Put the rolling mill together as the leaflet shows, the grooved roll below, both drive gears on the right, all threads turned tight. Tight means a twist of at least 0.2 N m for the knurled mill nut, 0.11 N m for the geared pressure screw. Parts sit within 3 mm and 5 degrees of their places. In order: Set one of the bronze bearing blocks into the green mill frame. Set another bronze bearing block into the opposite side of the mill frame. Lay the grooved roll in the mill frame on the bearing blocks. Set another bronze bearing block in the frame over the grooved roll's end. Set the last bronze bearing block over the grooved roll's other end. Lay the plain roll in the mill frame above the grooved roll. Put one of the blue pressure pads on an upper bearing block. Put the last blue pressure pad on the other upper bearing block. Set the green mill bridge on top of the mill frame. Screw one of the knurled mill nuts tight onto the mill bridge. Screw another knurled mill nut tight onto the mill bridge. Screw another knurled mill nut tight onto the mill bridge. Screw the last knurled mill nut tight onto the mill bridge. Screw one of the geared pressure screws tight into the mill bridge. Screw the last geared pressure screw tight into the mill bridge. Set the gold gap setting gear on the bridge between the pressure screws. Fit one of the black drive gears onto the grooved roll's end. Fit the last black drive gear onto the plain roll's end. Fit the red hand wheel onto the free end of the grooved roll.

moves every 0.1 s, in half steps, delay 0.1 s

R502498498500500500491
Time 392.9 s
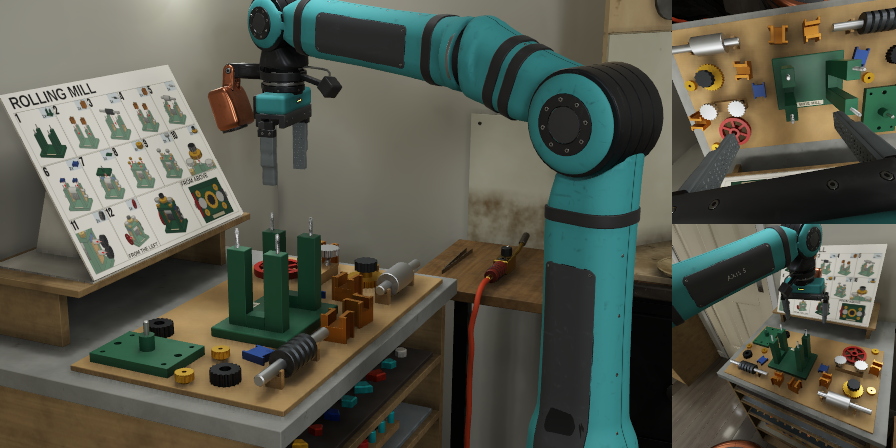C515 R478582636500600500466500406110

R508502501
R517508507500502502475
R534534520502506506500
R553570532505512510466
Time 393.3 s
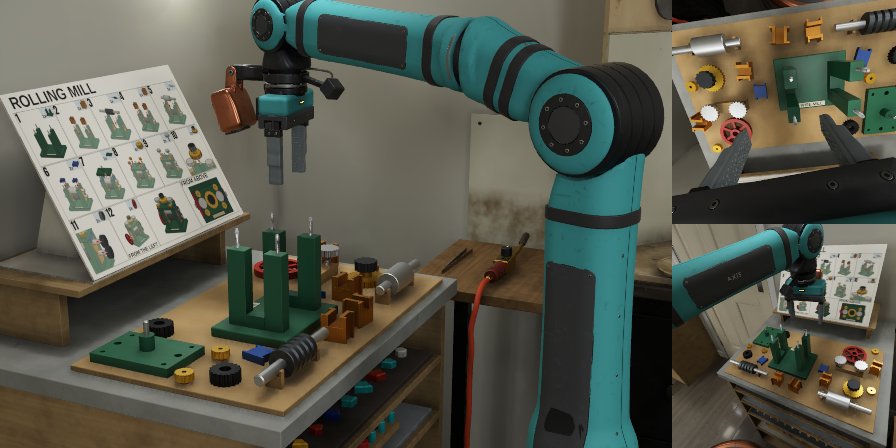C515 R479584637500600500465500406076

R567606543507518512500
R574630549509522515500
R572638547509522515500
R567640543509520515500
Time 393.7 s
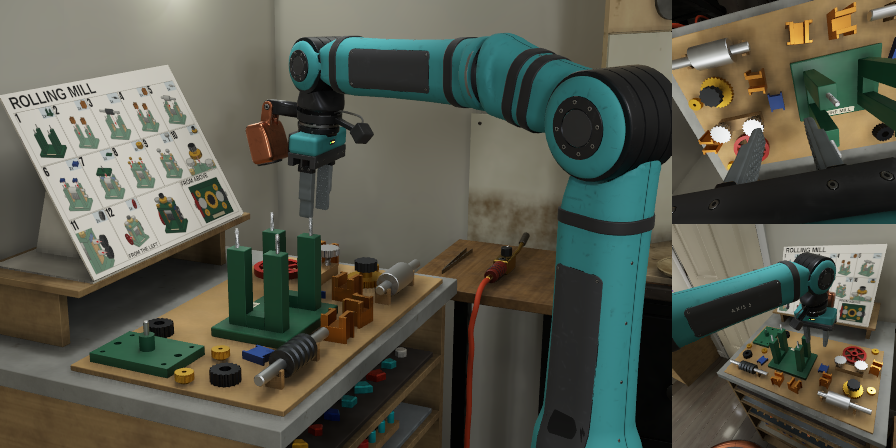C515 R490602644492600504455500410047

R555620534507514512500
R538592523
R521554510502504502500
hold
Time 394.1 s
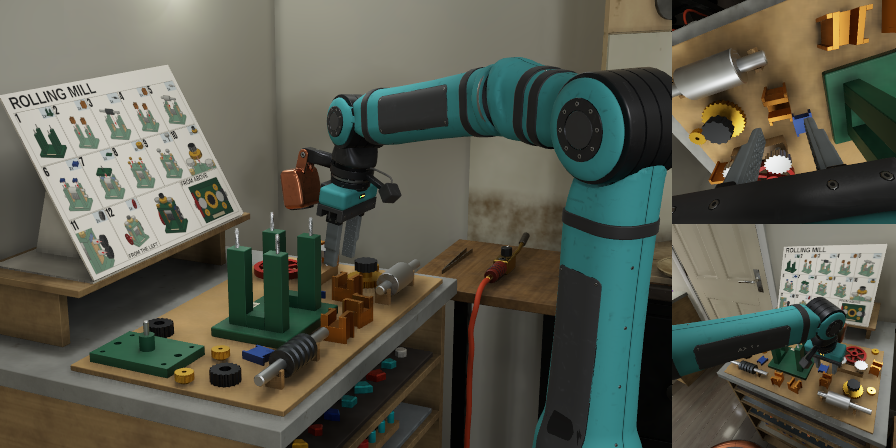C515 R499622650486599508449500414047

R504506500
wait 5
R502496496
R502494496
hold
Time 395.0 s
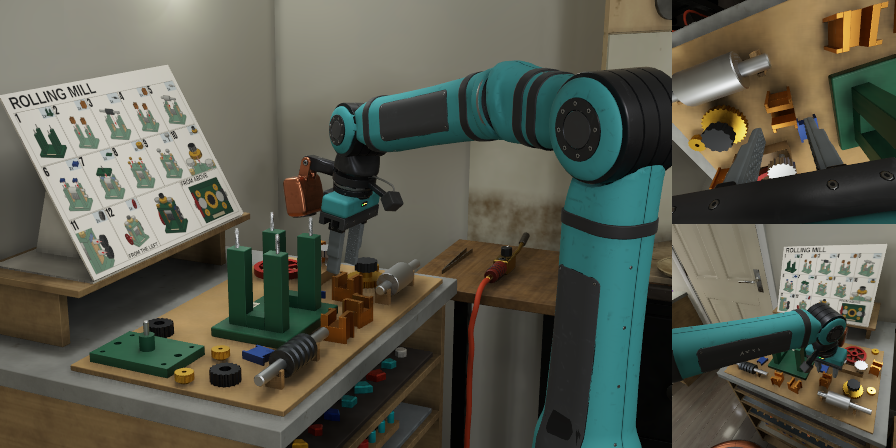C515 R499624650487599508448500415047

hold
hold
R500510498
R500522498
R500528498
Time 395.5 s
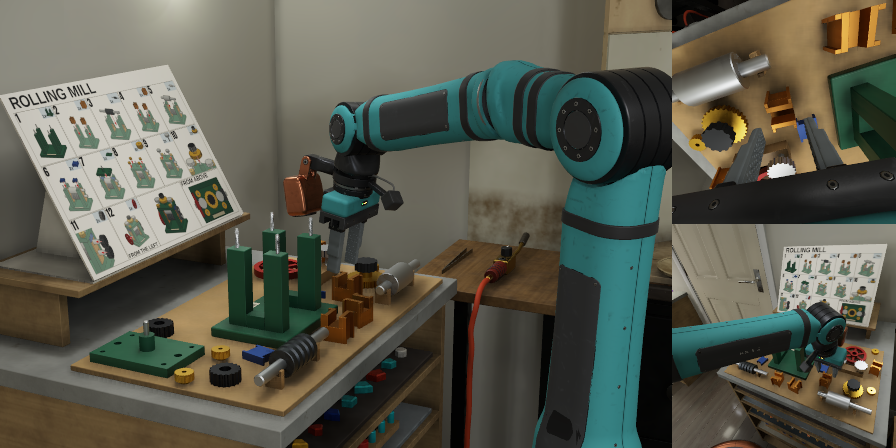C515 R499625650487599508448500415047

R500522500
R500512498
R502506498500500502460
R502500498500500502460
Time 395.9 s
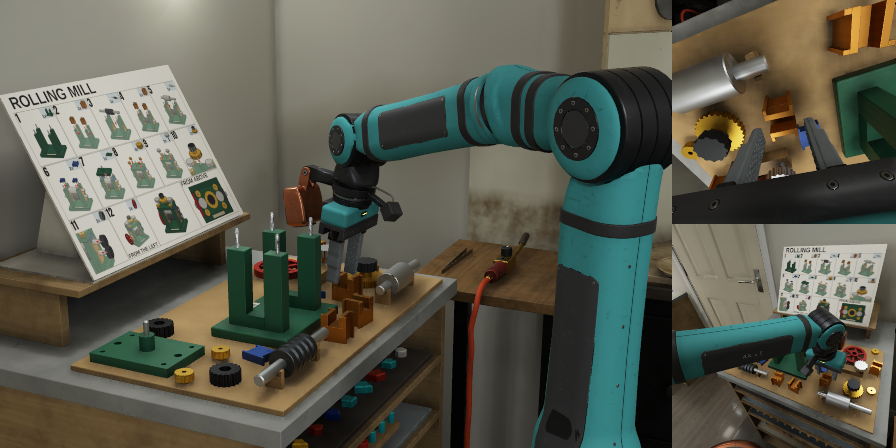C515 R499629650487599508448500415047

R502498498500500500460
hold
R502494498
R502482498
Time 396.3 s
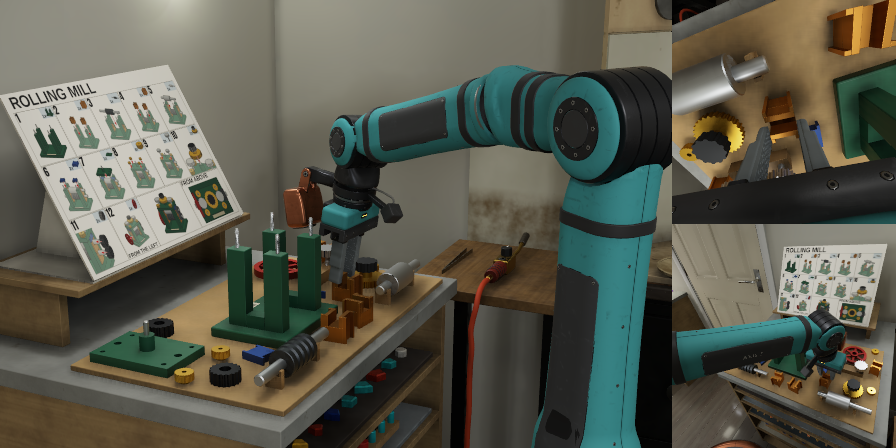C515 R499629650487599508448500415031

R500462496
R491430491500498500500
R483400483
R470372472500496500500
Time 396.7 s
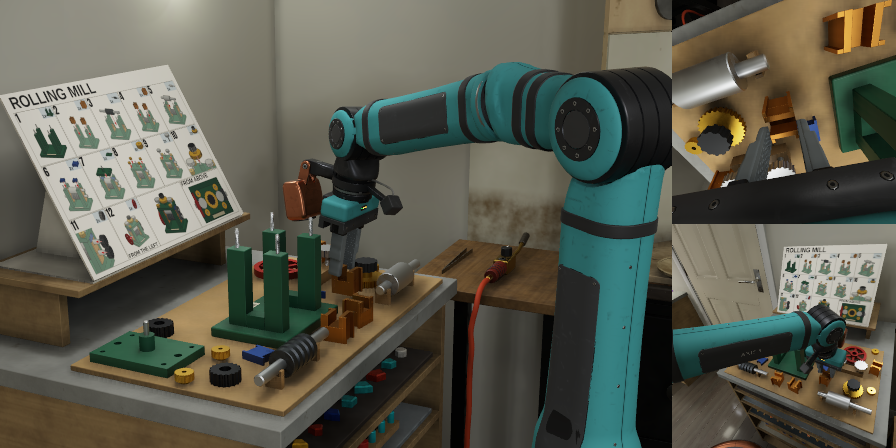C515 R499624650487599508448500415031

R461358465500494502500
R453350457500492502500
R449352456500492502500
R444362450500494500500
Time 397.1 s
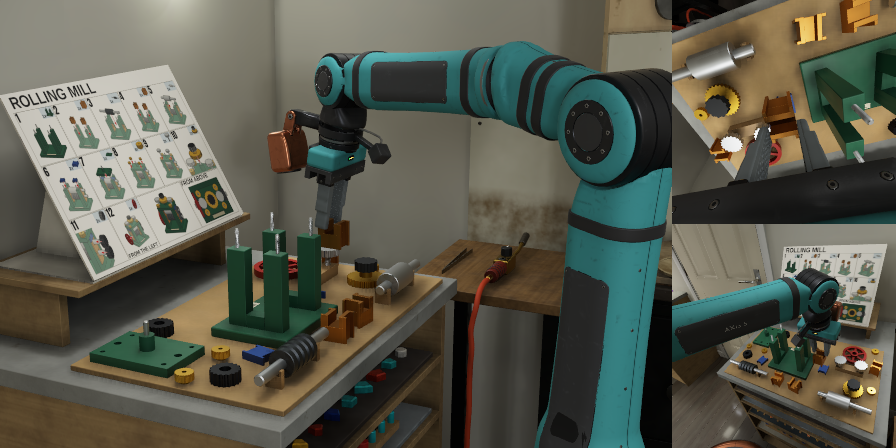C515 R493601645486599508451500413031

R442378448500494500500
R444420450
R451468458500496500500
R464530469
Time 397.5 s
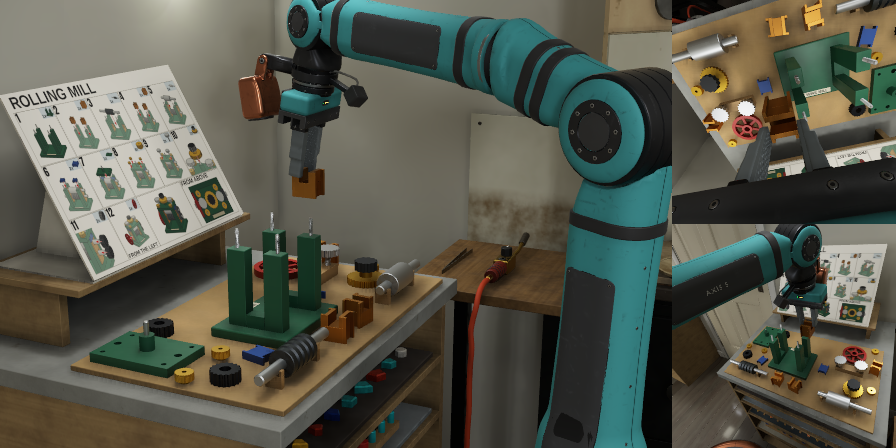C515 R483580637486599507454500411031

R476570480500498500500
R489578489
R498560494
R502532496
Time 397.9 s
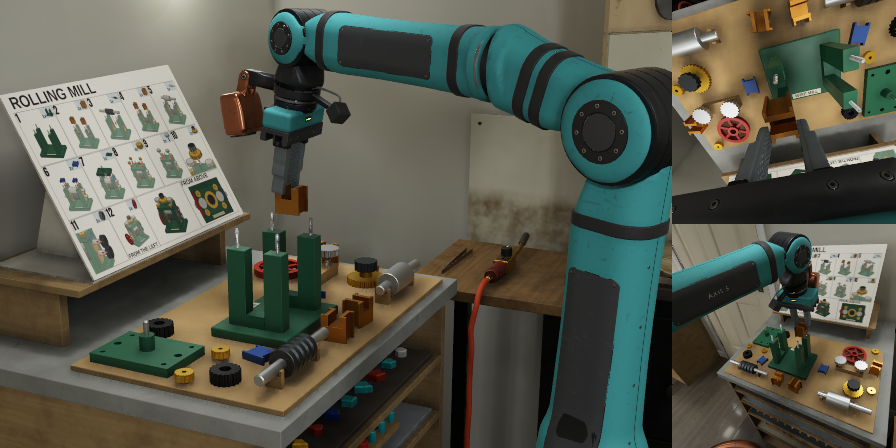C515 R477589633486599507455500411031

hold
hold
hold
R502502500
R502508500
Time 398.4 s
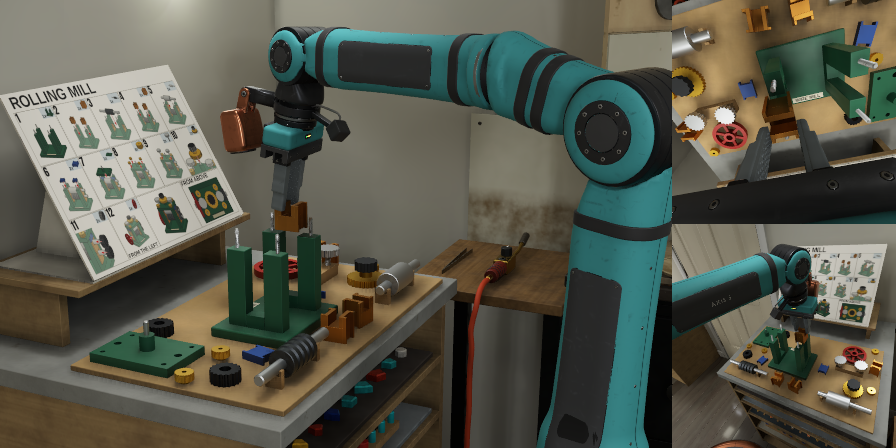C515 R477594632486599507455500411031

R502514500
R502514498500498502500
hold
hold
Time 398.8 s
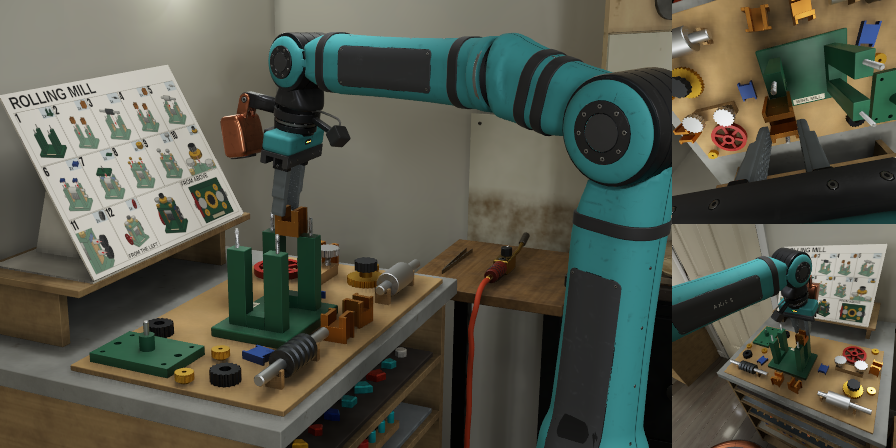C515 R477596633486599507455500410031

hold
hold
R500512498
R502530498
R502554498
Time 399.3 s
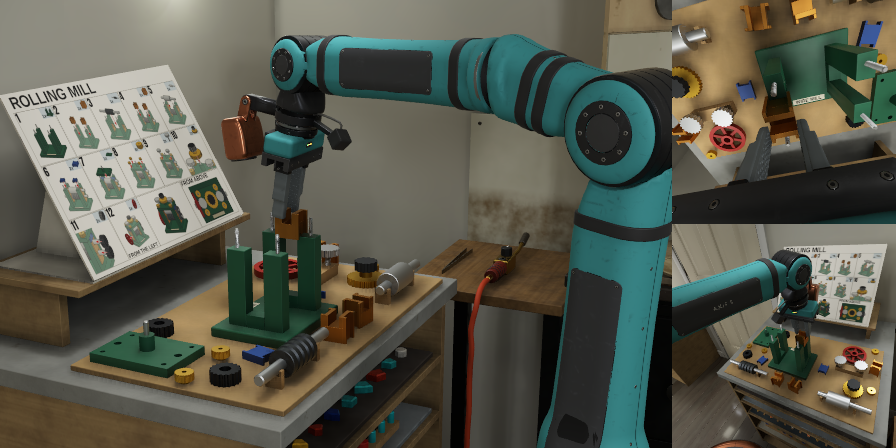C515 R477597632485599507456500410031

R502568498
R502574498
R502576498
R502564498
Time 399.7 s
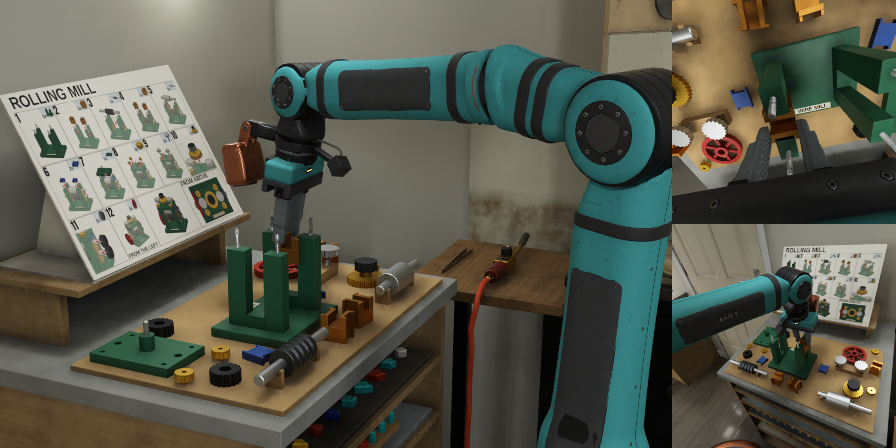C515 R477608632485599507456500410031

R502550498
R502532498
R502520498
hold
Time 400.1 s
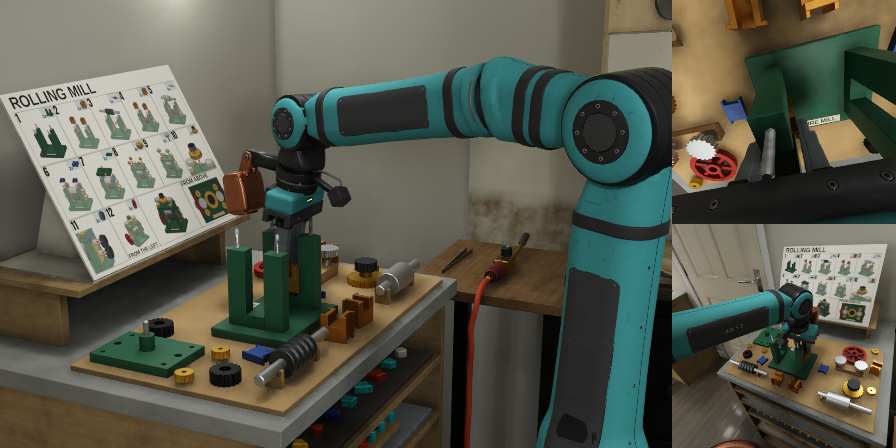C515 R477619632485599507456500410031

hold
hold
R502500498500500500510
hold
hold
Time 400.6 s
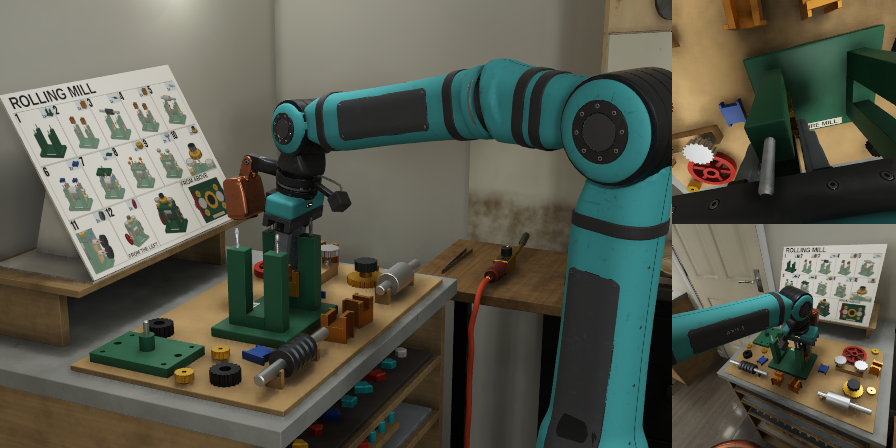C515 R477620632485599507456500410032

hold
R500490500
R500474500
R502448498
R502424498
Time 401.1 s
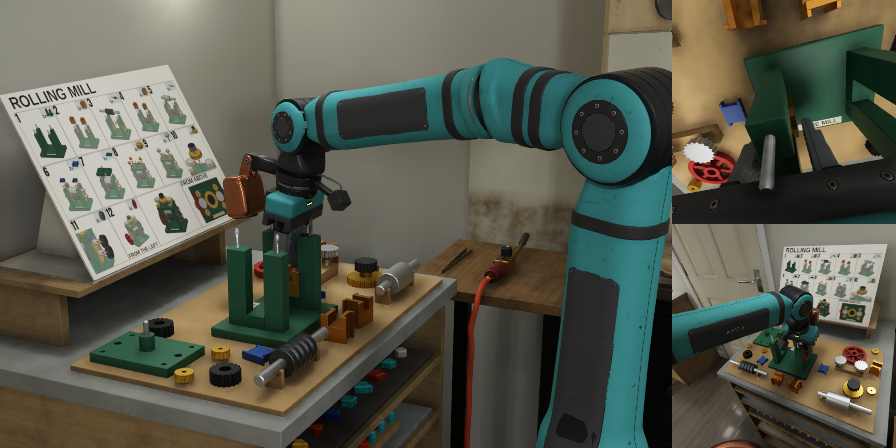C515 R477619633485599507456500410041

R502406498
R502400500
R503394510500502500500
R508386527500504500500
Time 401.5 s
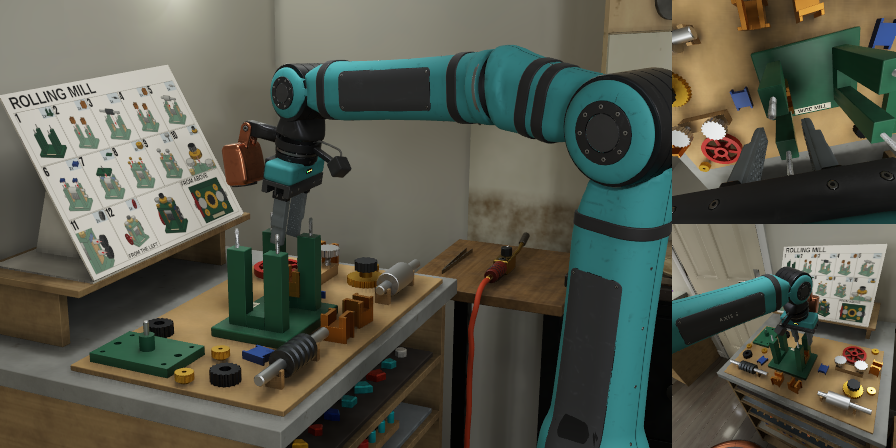C515 R477605633485599507456500410041

R513400561500508498503
R521434597500510498500
R525484626500510500503
R529530642500510500500
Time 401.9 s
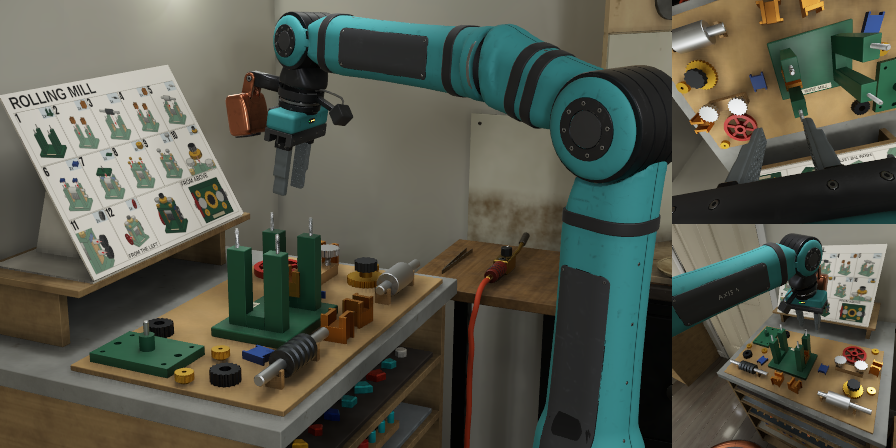C515 R479588641486599508453500412044

R529562646500512500500
R528582640500512498500
R528592636502512500500
R528600628502512500500
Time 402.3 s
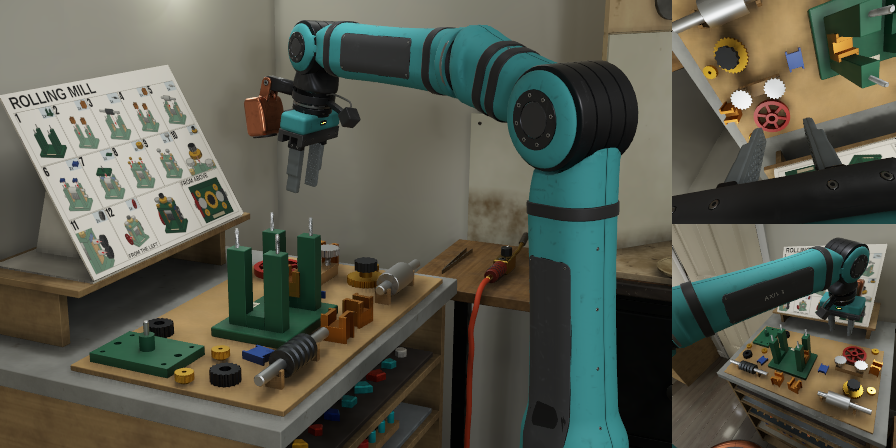C515 R484596666486599508447499415045

R527604620502510500500
R524606611502508500500
R519594589
R513574561
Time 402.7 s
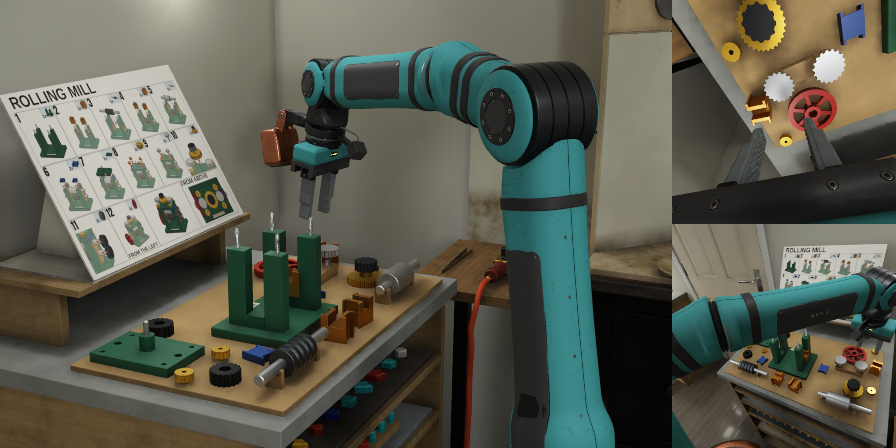C515 R488613688487599508442499419045

R506546532
R503520512
R502506502
hold
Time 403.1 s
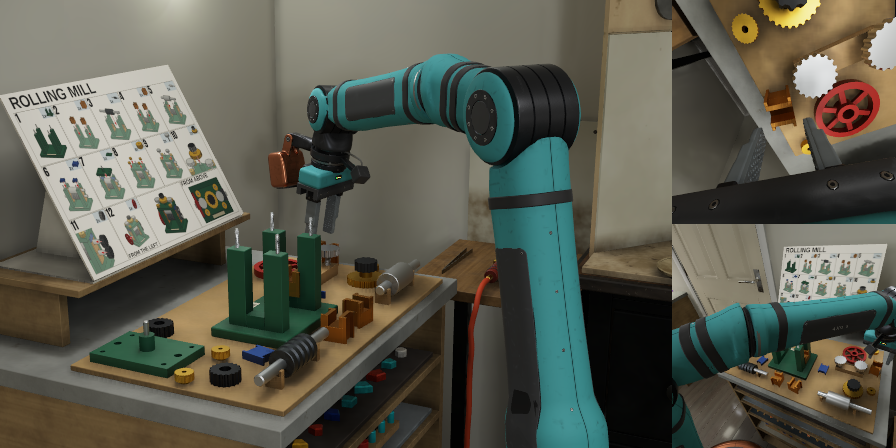C515 R490624696487599509441500419045

hold
hold
R502510496
R502520496
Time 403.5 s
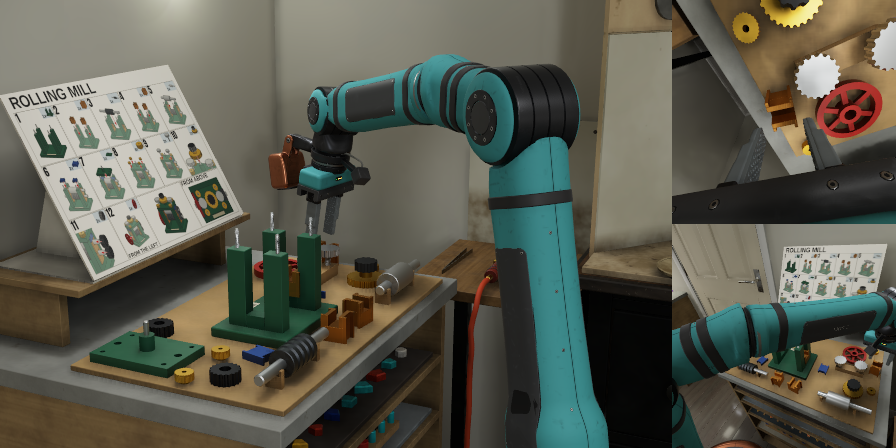C515 R490624696487599509441500419045

R502526496
R500520498
hold
R500502498500502500460
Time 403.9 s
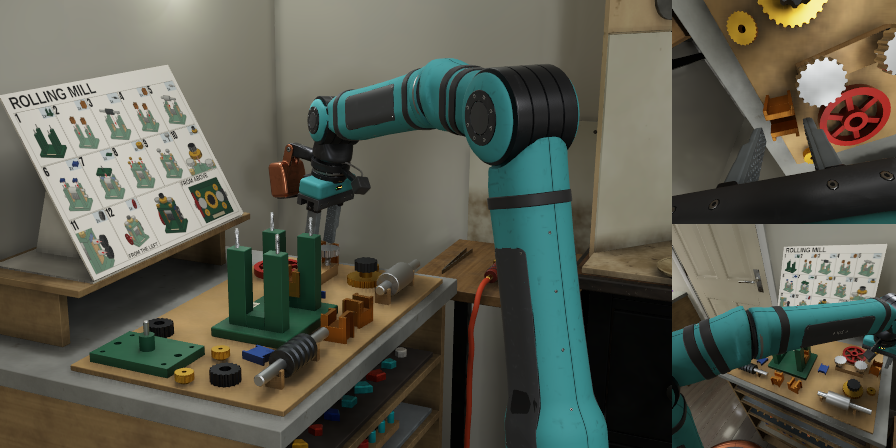C515 R490628696487599509441500419045

R502498498500502500460
R502498498500500500465
hold
R502494498
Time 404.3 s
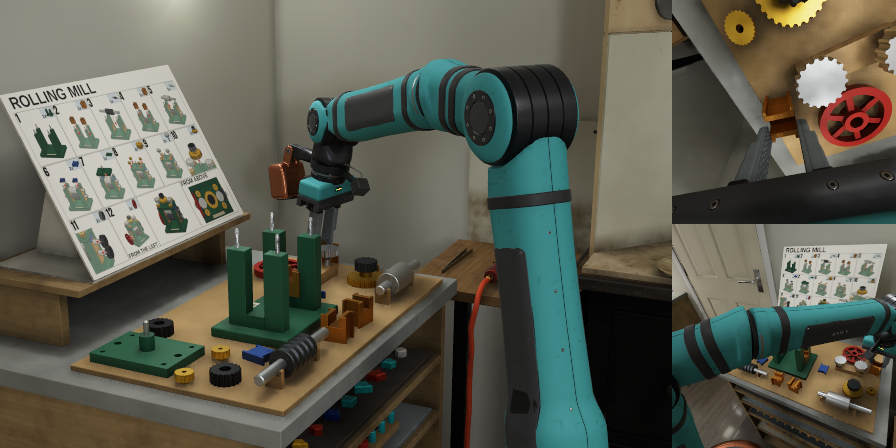C515 R490629696487599509441500419031

R502480498
R502460498
R502430496
R502408496
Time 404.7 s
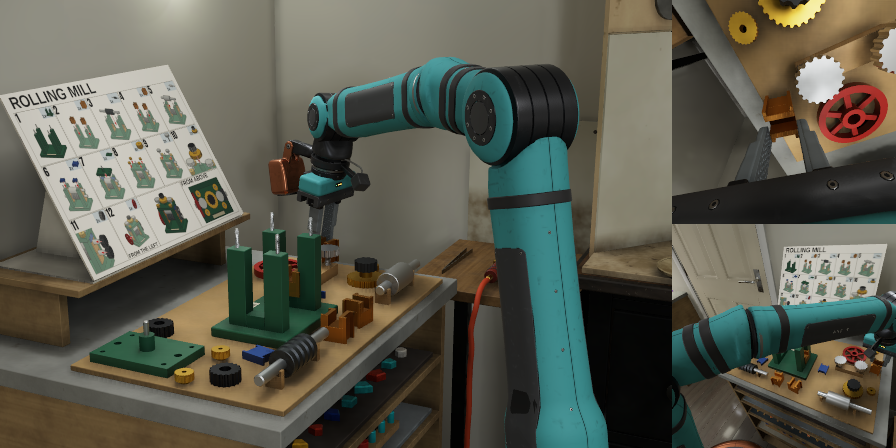C515 R490626696487599509441500419031

R500394494
R497390488
R489386459500498500500
R480384423500494500500
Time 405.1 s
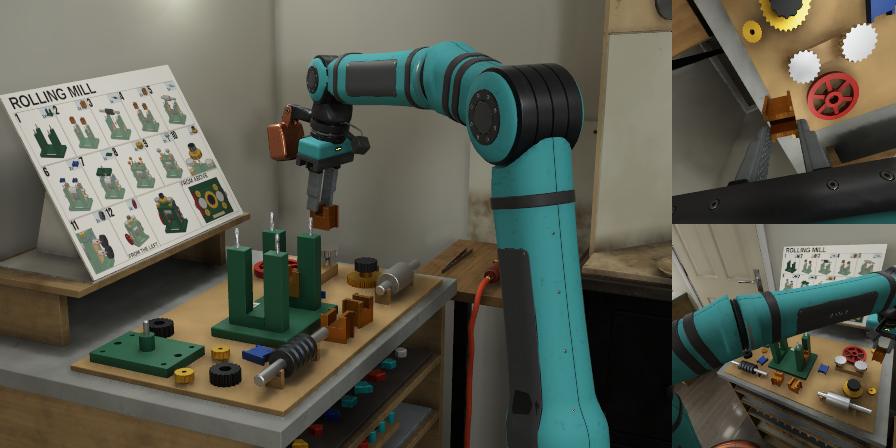C515 R490608695487599509441500419031

R471394386500492500500
R466410362500490500500
R463432348500490500500
R460446343500490500500
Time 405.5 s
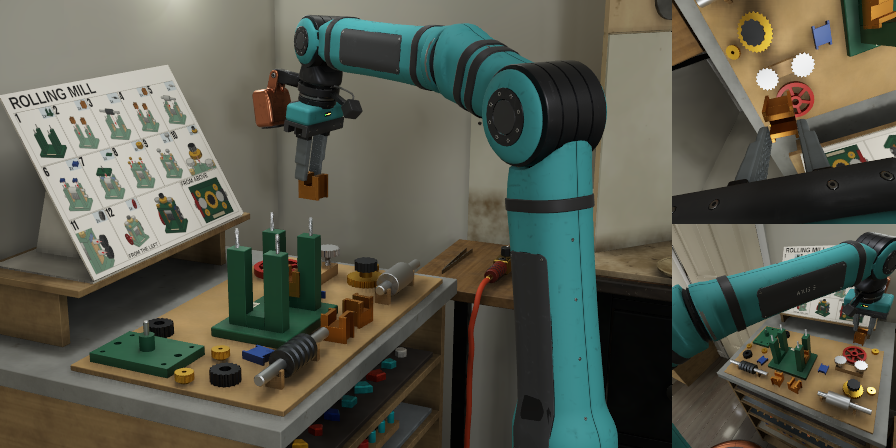C515 R484591676487599509445500417031

R458456339500488500500
R458466337498488500500
R456474335498488500500
R458480335498490502500
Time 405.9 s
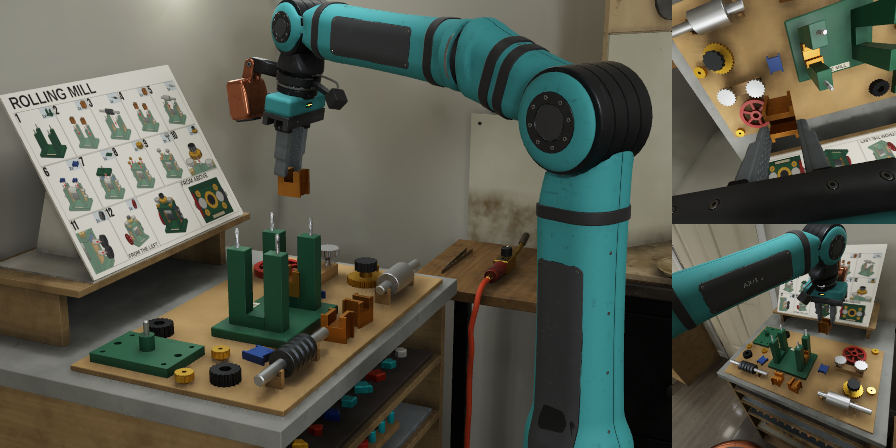C515 R477584649487599508451501413031

R457486333500492502500
R458492337500494500500
R463504358498496500500
R471516386
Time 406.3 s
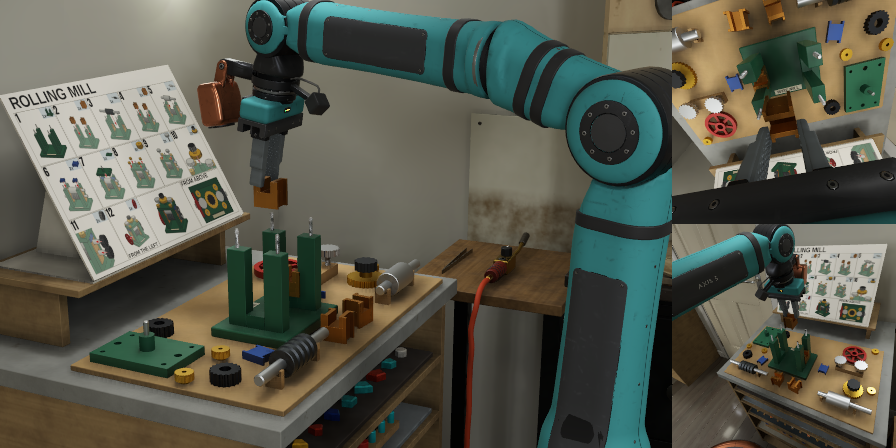C515 R469582621486599508455501411031

R483532431
R491544465
R497548490
R500544498
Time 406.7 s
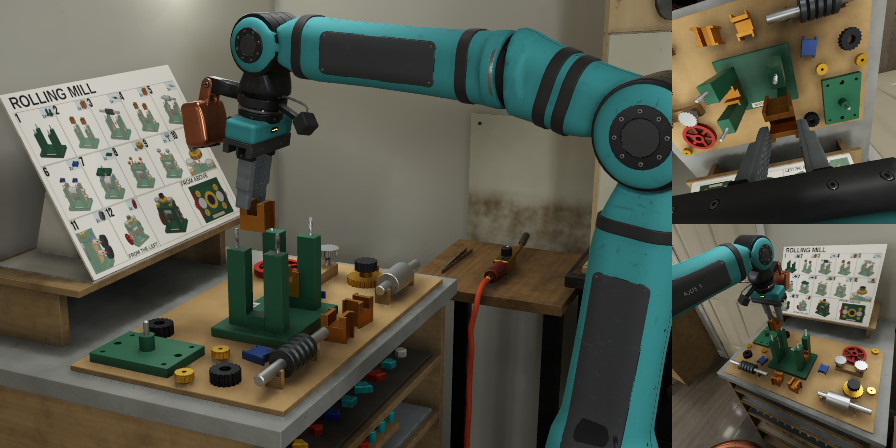C515 R466588609486599507455500411031

R502528500
hold
hold
hold
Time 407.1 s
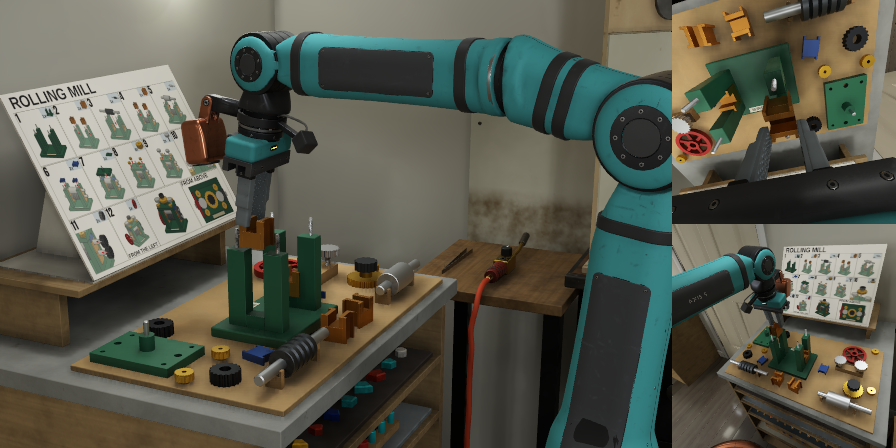C515 R466593609486599507455500411031

R502502498502498500500
R502508498
R502514498
R502512500
R502506500
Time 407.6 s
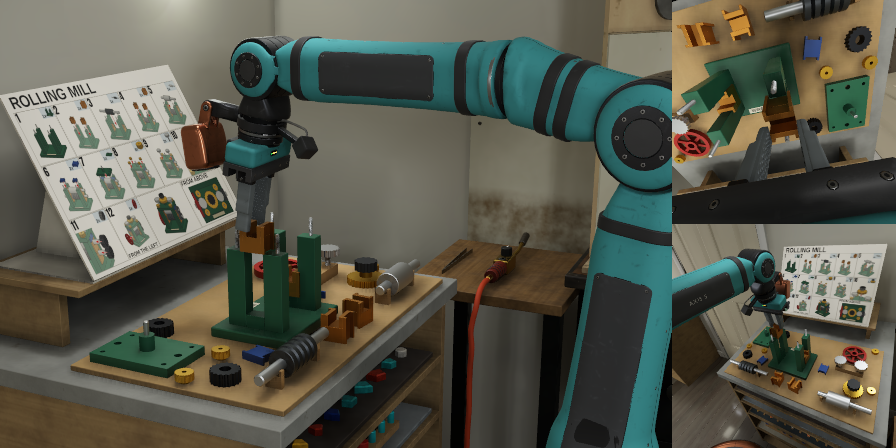C515 R466596609486599507456500410031

hold
R502498498
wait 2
R502512500
R502530500
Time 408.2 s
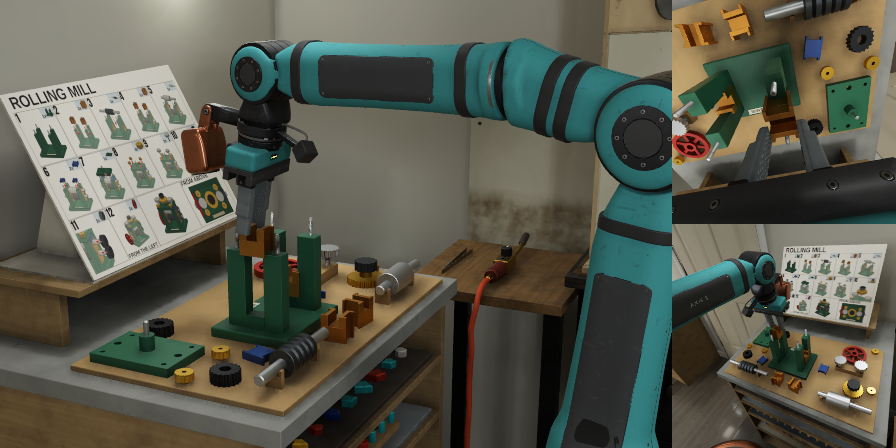C515 R466597609486599507456500410031

R502554500
R502566498
R502574498
R502576498
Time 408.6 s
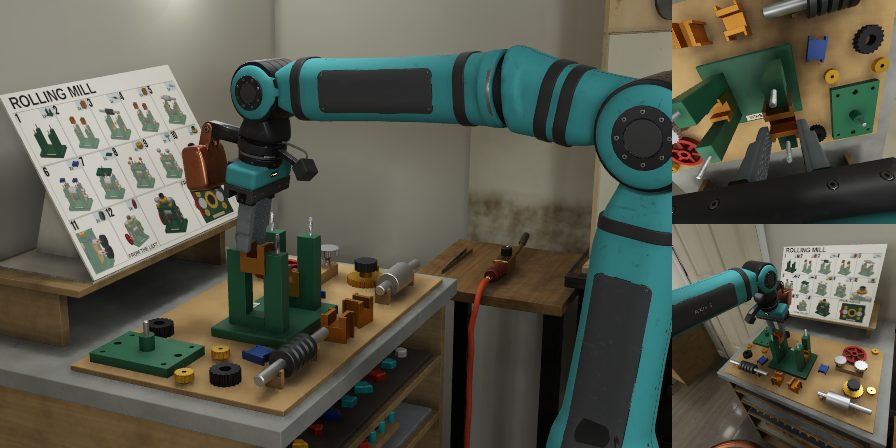C515 R466605609486599507456500410031

R502566498
R502552498
R502532498
R502518500
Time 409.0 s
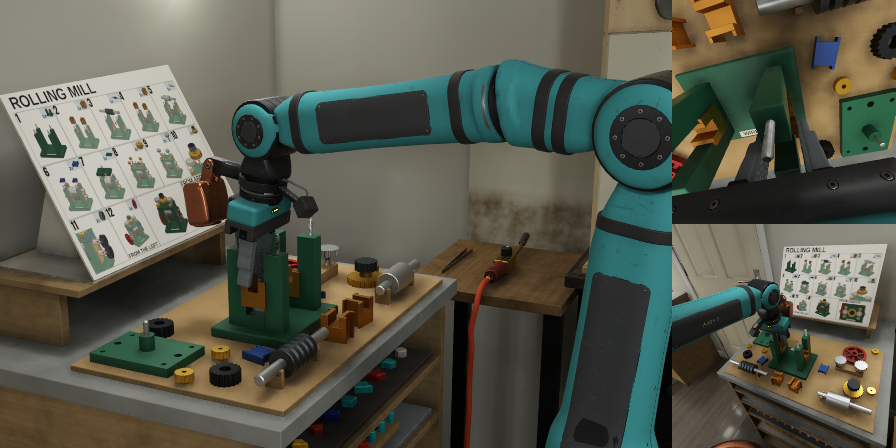C515 R466618609486599507456500410031

hold
R502500500
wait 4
R502500500
hold
hold
R502496498
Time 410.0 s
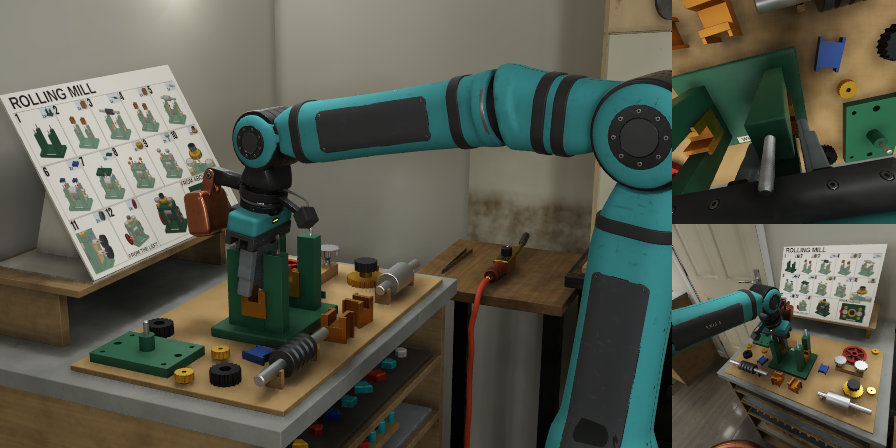C515 R466620609486599507456500410031

hold
hold
hold
R502498500500500500510
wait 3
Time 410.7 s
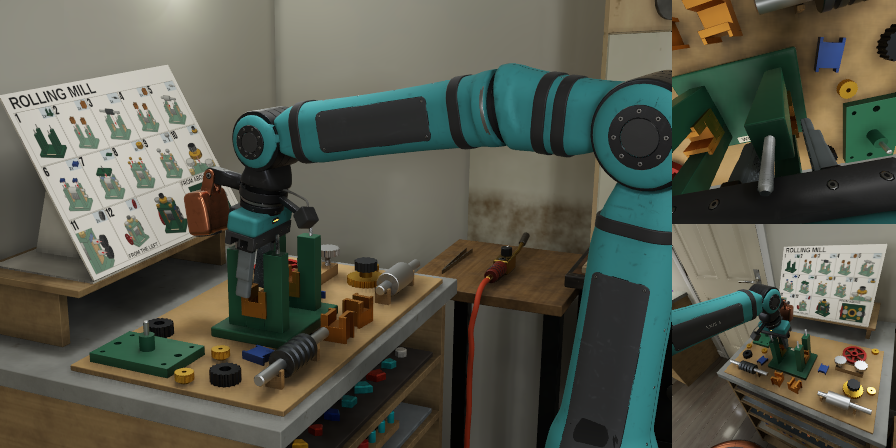C515 R466620609486599507456500410041

R502492498
R500480498
R500462500
R502438500
R502420500
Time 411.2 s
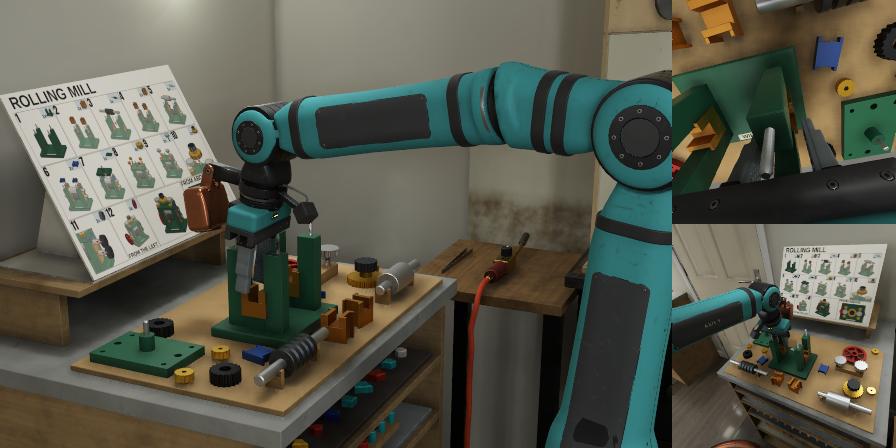C515 R465617609486599507456500410041

R502410498
R502404496502490498504
R505392492506470494500
R513390481507450489504
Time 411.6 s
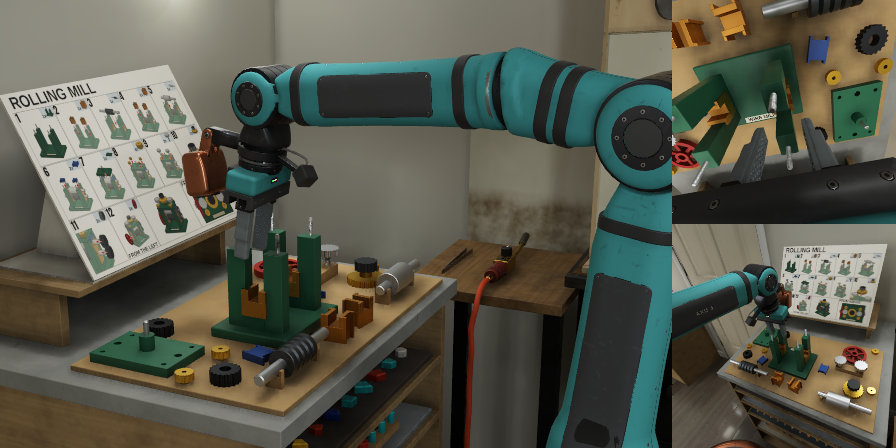C515 R466603609486599507457501410043

R521402462509436487500
R532436439509426485504
R540484417511412481500
R547532406510402477503
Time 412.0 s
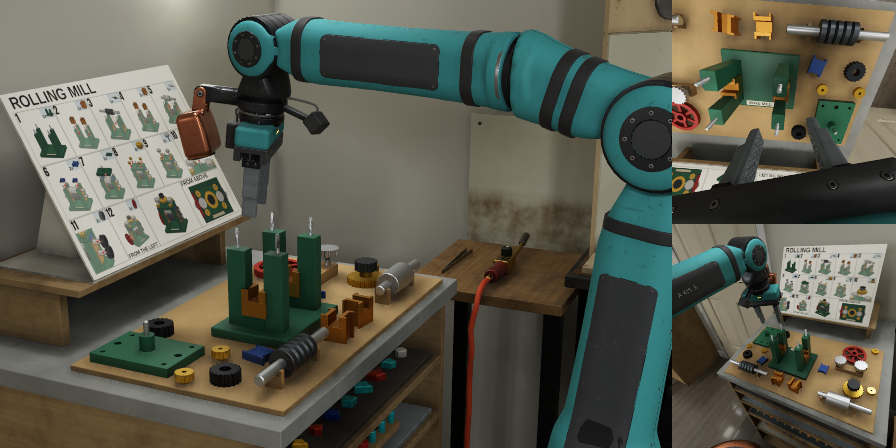C515 R468586604490599508490507401051

R547570406508392475500
R545594410506390473500
R542610417504390474500
R537618425502400476500
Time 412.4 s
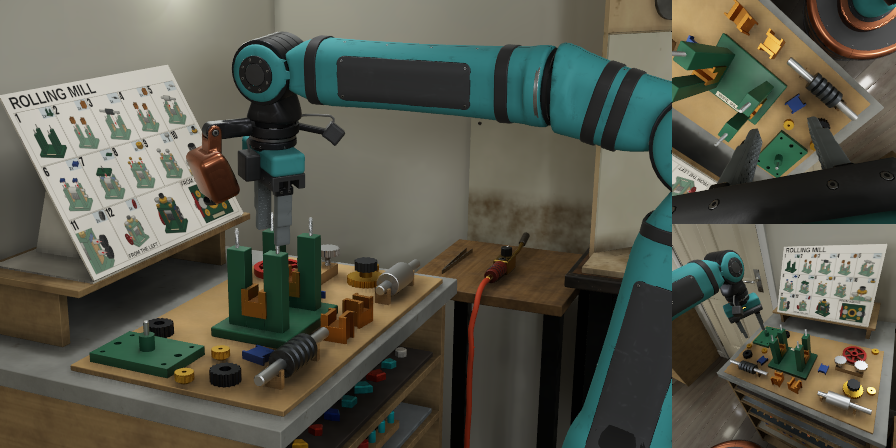C515 R476595588498599511551510415054

R531618437499420480500
R525606452497446486500
R516582471497472492500
R509552483
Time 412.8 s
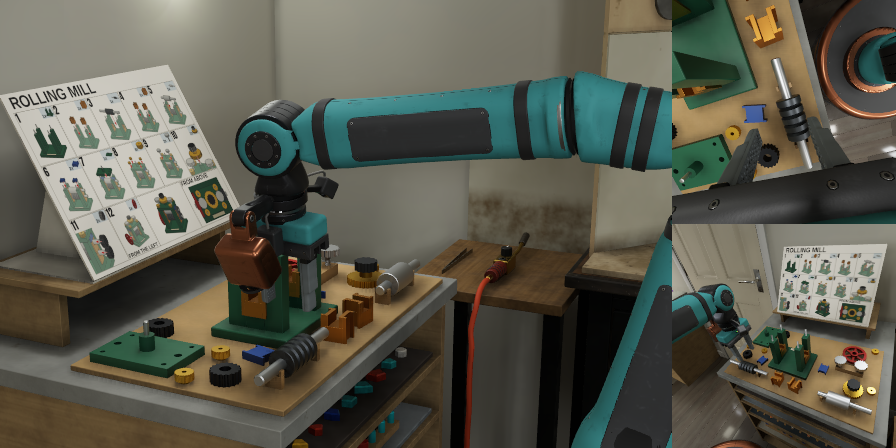C515 R481616577505599513588501452054

R504526494
hold
hold
hold
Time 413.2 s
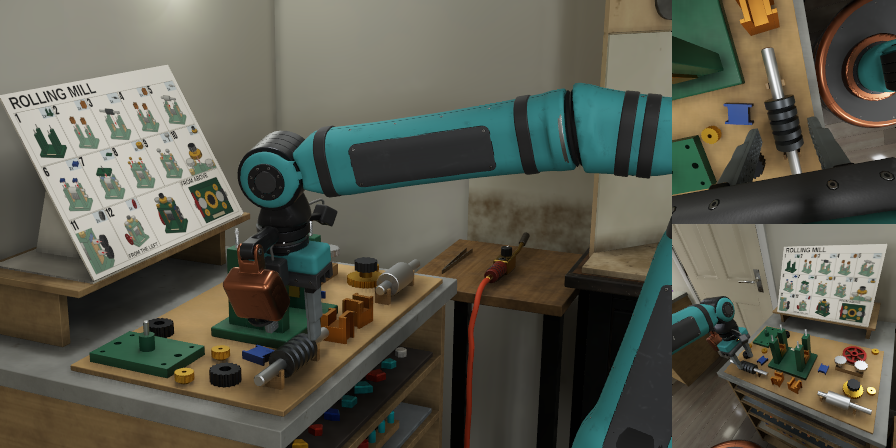C515 R482623574506599513590500456054

hold
R502508502
R504522502
R504540502
R504548500
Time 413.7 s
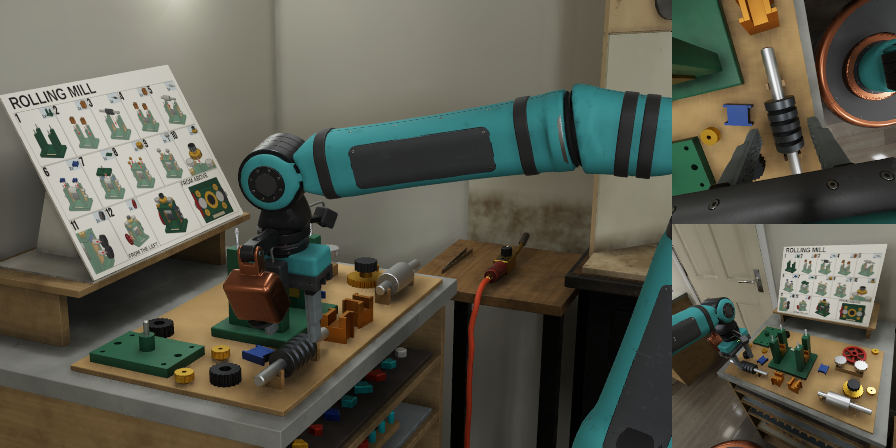C515 R482625575506599512590500456054

R502542500
R500528500
R502514500
R502504500500500500460
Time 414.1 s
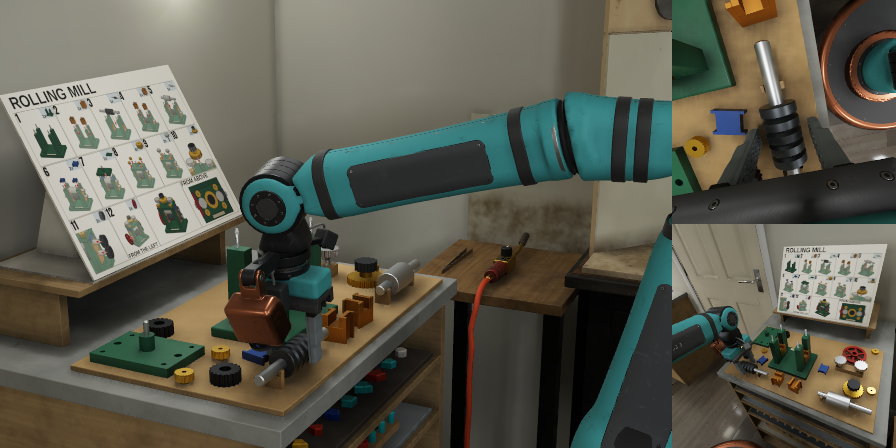C515 R482632575506599512590500456054

R502498500500500500460
R502498500500500500460
hold
R502494500
R502482500
R502462500
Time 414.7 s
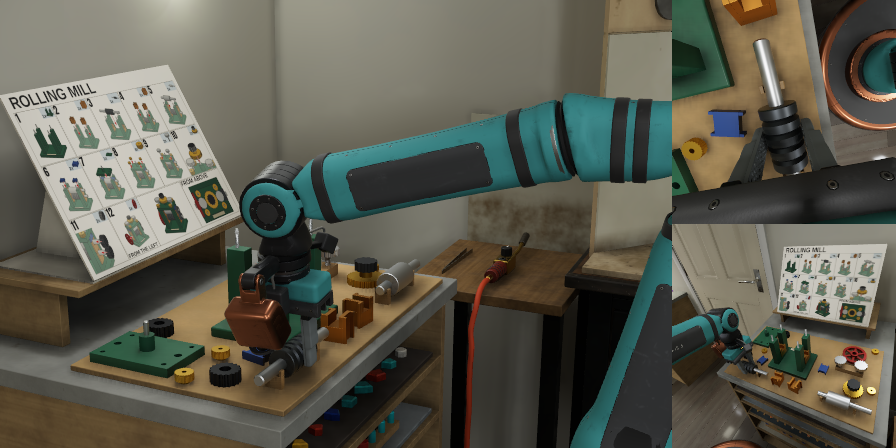C515 R482633575506599512590500456040

R502430500
R500402502
R499370512
R496352526
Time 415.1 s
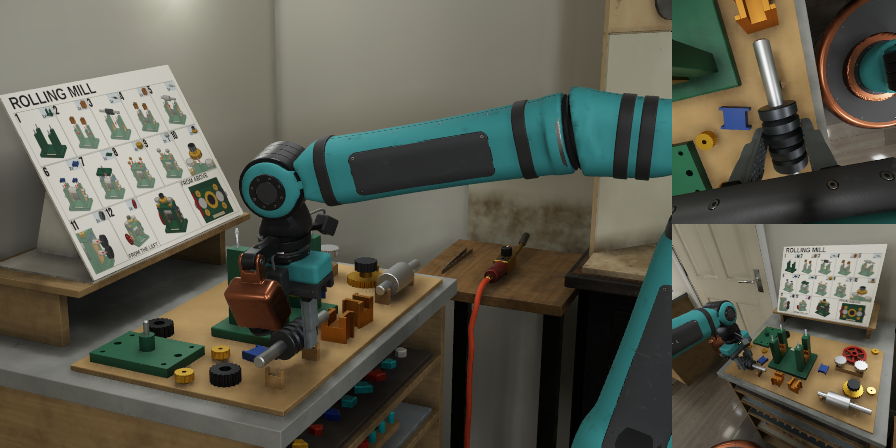C515 R483624575506599512590500456040

R491346547
R487354567
R483370592
R480388612
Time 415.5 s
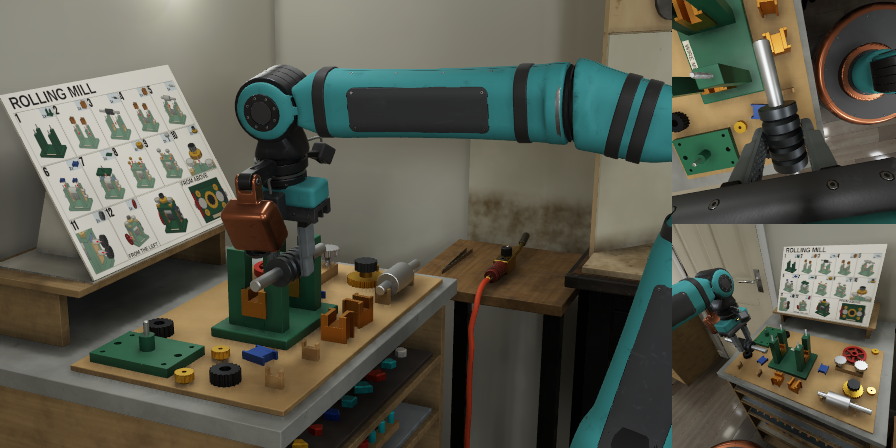C515 R481600582506599512590500456040

R476418630
R474452640
R476502636
R479546620
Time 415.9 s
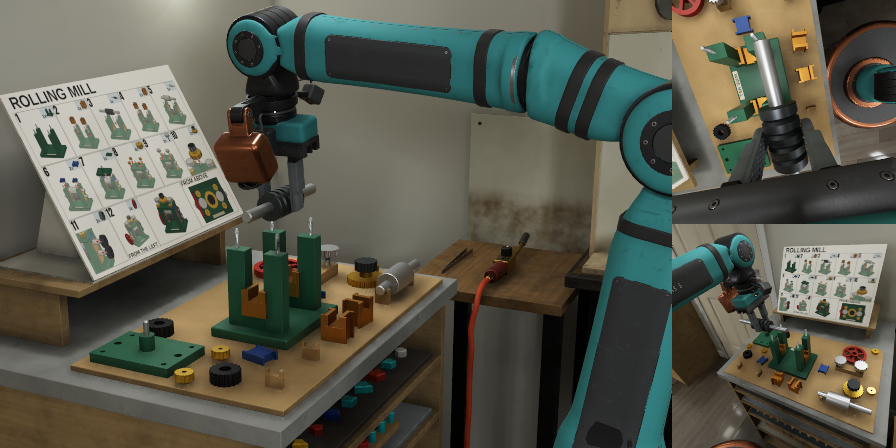C515 R477585603506599512590500456040

R486574581
R493582547
R499574516
R500564504
